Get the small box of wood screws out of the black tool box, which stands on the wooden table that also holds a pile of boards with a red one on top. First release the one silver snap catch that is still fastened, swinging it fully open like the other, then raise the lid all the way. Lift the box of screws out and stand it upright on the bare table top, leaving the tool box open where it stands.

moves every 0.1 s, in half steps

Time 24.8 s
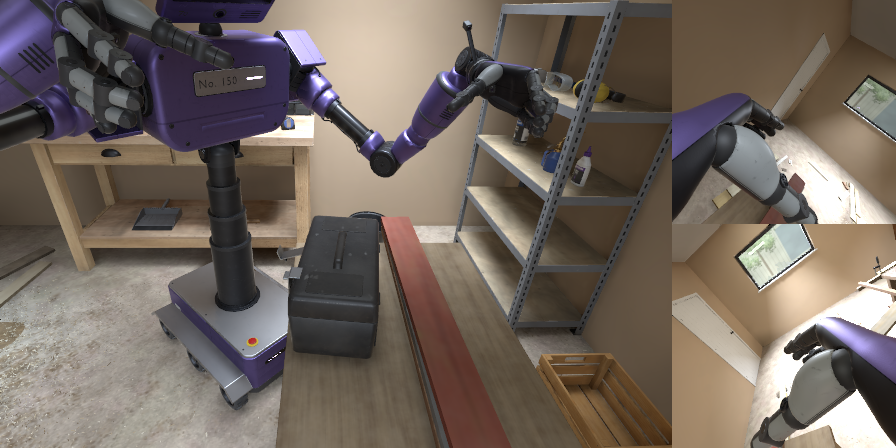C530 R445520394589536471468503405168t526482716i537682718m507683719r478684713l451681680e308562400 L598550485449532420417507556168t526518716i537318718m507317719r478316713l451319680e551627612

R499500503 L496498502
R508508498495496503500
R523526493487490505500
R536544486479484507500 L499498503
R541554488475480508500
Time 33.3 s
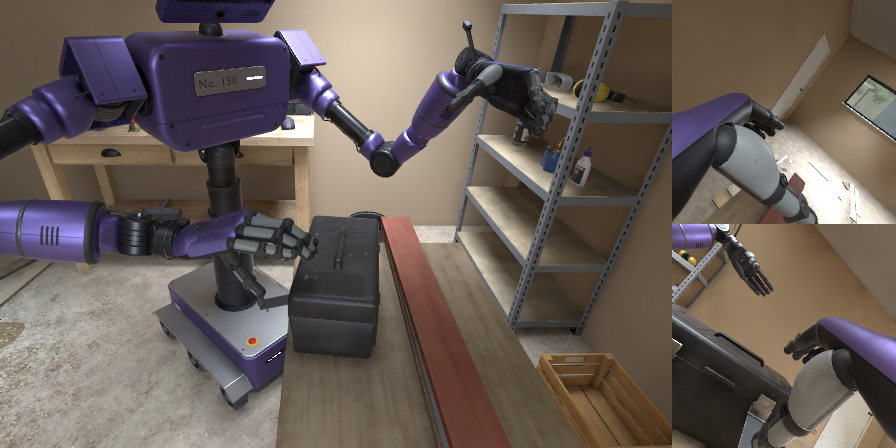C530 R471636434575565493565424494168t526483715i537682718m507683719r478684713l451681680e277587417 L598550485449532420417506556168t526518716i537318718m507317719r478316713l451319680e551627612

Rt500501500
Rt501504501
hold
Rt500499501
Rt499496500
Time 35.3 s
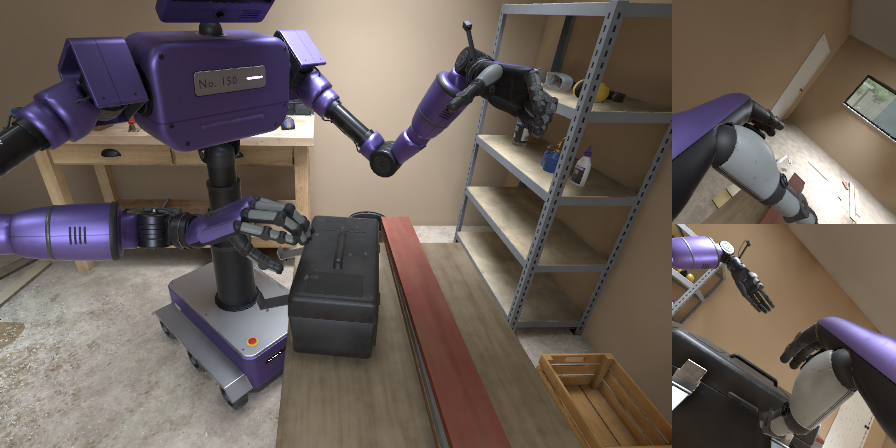C530 R474633452583556492556417495113t527512718i537651720m507651719r478655713l452656691e280598419 L598550485449532421417507556168t526518716i537318718m507317719r478316713l451319680e551627612

R509524531500498496500t500499500i500501500m499500500r500496500l500497500
R508526529500500496500t500508500i500498500m500499500l500499500
R508526529500500496500t499502500i500498500
R510526528502498495500t500507500i500495500m500496500
R517526525499500494500t500498500i500500499m500499500
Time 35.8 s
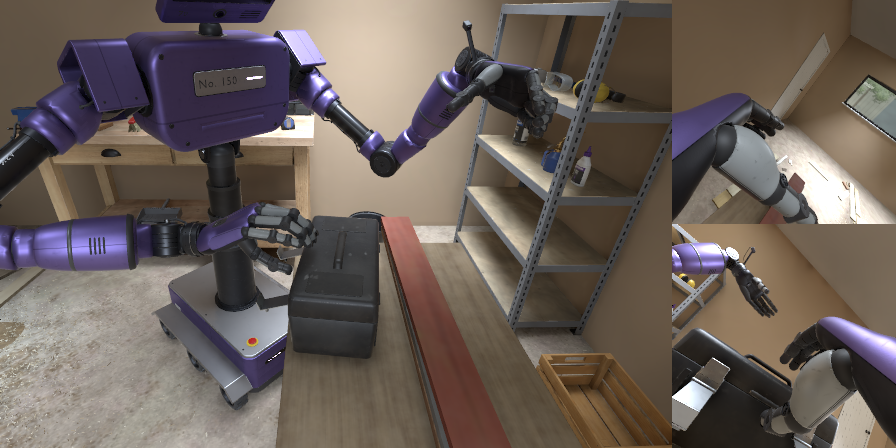C530 R477641460586551492551414495105t527518718i537648720m507649719r478651713l452654691e285610423 L598550485449532421417506556168t526518716i537318718m507317719r478316713l451319680e551627612

R522522520500500496500
R528512510501500497500i500502500
R526498502
R518484500500498500500
R507472501e523492484
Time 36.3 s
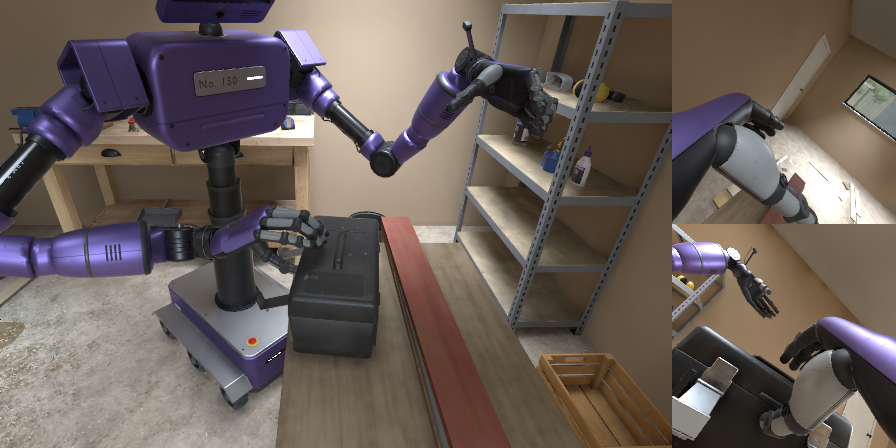C530 R484641461587549493549413495112t526511718i537650719m507649719r478651713l452654691e291619425 L598550485449532420417506556168t526518716i537318718m507317719r478316713l451319680e551627612

R503464501500500500500
R506460499499500503500t500504500
R511450499500500504500t500506500
R515440499500500504500t500509500
R522432500499500507500t500512500
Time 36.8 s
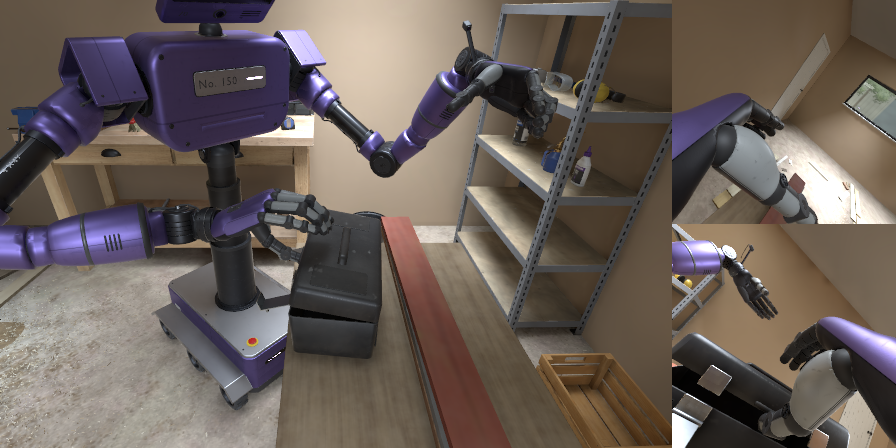C530 R487629461584554493554416494112t527511718i537650719m507649719r478651713l452654691e295612419 L598550485449532420417507556168t526518716i537318718m507317719r478316713l451319680e551627612

R529434499500500509500t499509500e551476469
R533438499499500512500e557482471
R534442500500498513500t499506500e563480470
R538444499500498513500t500501500i500492500m500492500r500492500l500492500e570478470
R544448498500500513500t500499500i500488500m500488500r500488500l500488500e577476471
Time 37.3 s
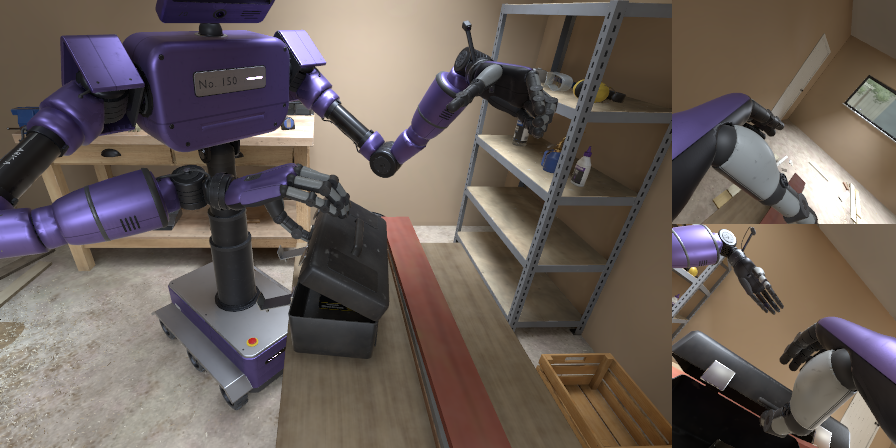C530 R497616460574567493567426494104t526515718i537645719m507645719r478646713l452649691e310602409 L598550485449532420417507556168t526518716i537318718m507317719r478316713l451319680e551627612

R546452499501500515500i500488500m500488500r500488500l500489500e586476474
R553454498502500517500i500488500m500488500r500488500l500489500e595480478
R556456496501500520500t501505500i501500500m500501500r500496500l500496500e602484483
R559460497501500520500t501514500i500499500m500502500e605476486
R560466498503500519500t501523499i500496499m500501499e604462487
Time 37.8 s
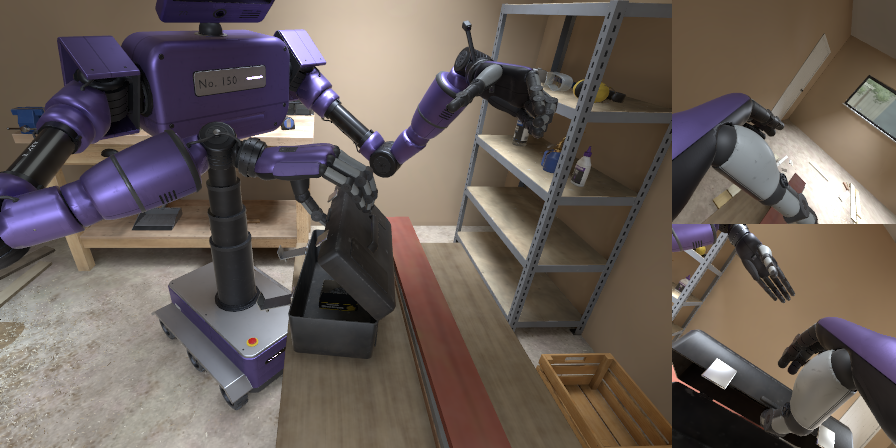C530 R512606459557582495581442493089t526521718i537635719m507637719r478635713l452638691e336593402 L598550485449532420417507556168t526518716i537318718m507317719r478316713l451319680e551627612

R563472496502500517500t501525498i499490498m500496498
R567478495501500515500m500496499
R569494494501502511500t501518497i500486498m500487499r500492500l500493500
R571510493500502504500t501514498m500489500r500495500l500496500
R571522493499502498500t499491502i501505502m500499501l500497500
